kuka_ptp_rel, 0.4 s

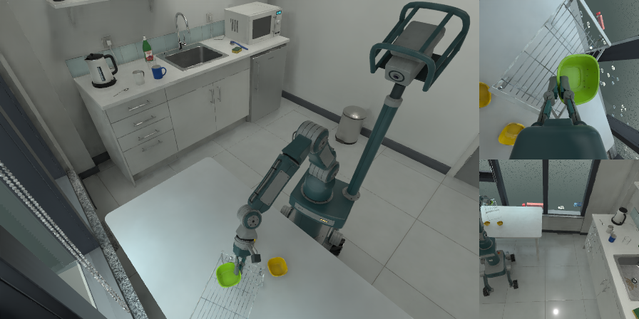R joints 11 28 96 37 27 81, 651 -67 231, 58 16 -80, 73 -55 41, 2. Base. Camera 971 160 1129, -60 -41 -68, -56 83 0

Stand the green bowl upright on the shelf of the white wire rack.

PTP_REL {A1 -1.58, A2 6.70, A3 -4.05, A4 4.74, A5 -1.83, A6 -5.19}
GRIP(0.0)
